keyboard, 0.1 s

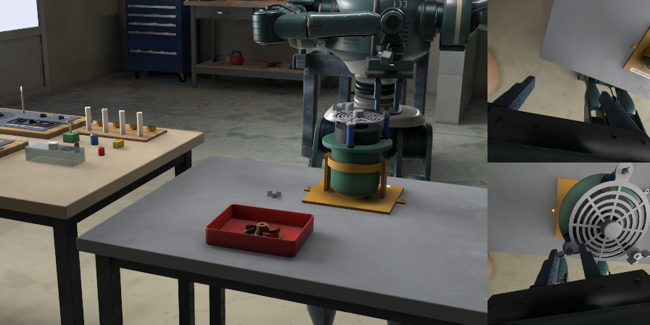R 358 365 1682, 0 100 0, -100 0 7, 35. L 684 289 1665, 0 100 0, -97 0 24, 110. Base. Camera 599, 0 29 96, 100 0 0

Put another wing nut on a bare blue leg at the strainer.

R> z11
